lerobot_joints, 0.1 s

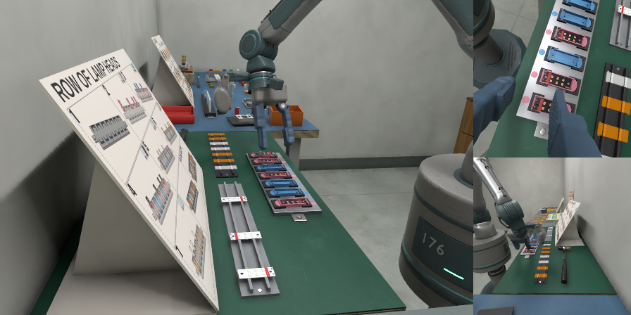R joints 55 37 99 22 65 37, 385 -351 41, 10 45 -89, 97 -26 -2, 49. Torso joints 76. Base. Camera 783 357 310, -39 -85 -35, -91 40 2
{"j1.pos": 54.6, "j2.pos": 36.7, "j3.pos": 99.0, "j4.pos": 22.4, "j5.pos": 65.0, "j6.pos": 37.3, "grip.pos": 54, "t1.pos": 76.2, "forward.pos": 0.0, "left.pos": 0.0, "turn_left.pos": 0.0}

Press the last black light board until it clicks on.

{"j1.pos": 55.3, "j2.pos": 38.6, "j3.pos": 98.4, "j4.pos": 23.6, "j5.pos": 66.2, "j6.pos": 35.7, "grip.pos": 54, "t1.pos": 76.3, "forward.pos": 0.0, "left.pos": -0.2, "turn_left.pos": 0.0}
